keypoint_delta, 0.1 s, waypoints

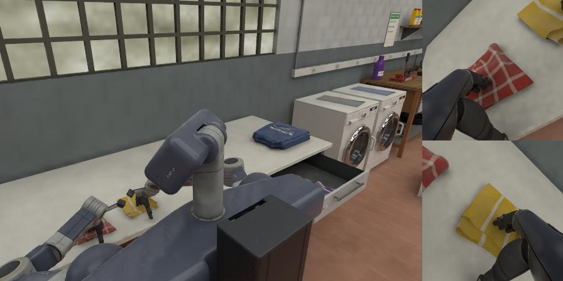R -295 795 1055, 0 100 0, -62 0 78, 96, tips 15 -13 123, 21 106 124, 4 107 125, -13 107 121, -29 104 102. L -446 795 884, 0 100 0, 62 0 -79, 96, tips 15 12 123, 21 -105 124, 4 -106 125, -13 -106 121, -27 -102 104. Base. Camera 1611, 0 40 92, 100 0 0

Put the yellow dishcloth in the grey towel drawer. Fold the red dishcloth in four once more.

R525500471497499502503501494t500500501i500500500m499500500r500500500l500500500 L506500490500500500500500500t500499500i500500500m500502500r500500500l500497499 B500500500
